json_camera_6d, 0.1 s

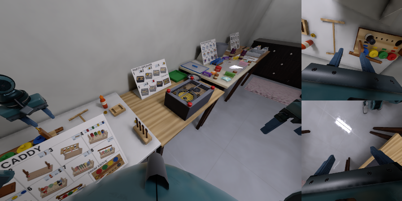R 474 108 360, 0 74 67, -100 -3 3, 110. L -488 88 456, -7 68 73, -70 49 -52, 52. Base. Camera 606, 0 -74 -67
{"right": {"position": [0.474, 0.108, 0.360], "rotation": [-0.040, 0.673, -0.739, -0.999, -0.026, 0.030], "gripper": 0.110}, "left": {"position": [-0.488, 0.088, 0.456], "rotation": [0.713, 0.546, -0.440, -0.698, 0.492, -0.521], "gripper": 0.052}, "base": [0.000, 0.000, 0.000]}

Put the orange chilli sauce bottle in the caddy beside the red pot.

{"right": {"position": [0.474, 0.108, 0.360], "rotation": [-0.040, 0.673, -0.739, -0.999, -0.027, 0.030], "gripper": 0.110}, "left": {"position": [-0.460, 0.051, 0.500], "rotation": [0.651, 0.634, -0.418, -0.752, 0.465, -0.467], "gripper": 0.052}, "base": [0.000, 0.000, 0.000]}
